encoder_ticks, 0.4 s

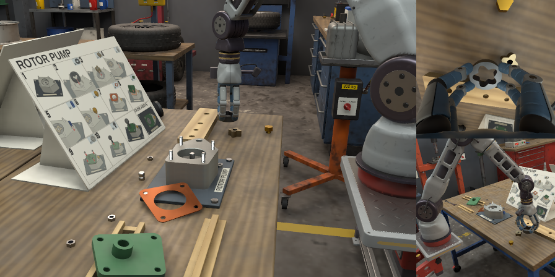R joints 39 30 111 0 38 -142, 706 -326 52, 1 -1 -100, -22 98 -1, 43, tips 19 -29 146, 18 30 146, -18 29 146, -18 -29 146. Torso joints 344. Base. Camera 554 849 405, 16 -92 -34, -98 -18 1
2492,2392,3311,2049,2483,435,43,19,-29,146,18,30,146,-18,29,146,-18,-29,146,344,0,0,2048

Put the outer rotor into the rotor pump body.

2359,2303,3410,2050,2474,615,28,18,1,134,18,-14,125,-18,-13,125,-18,13,125,344,0,0,2048
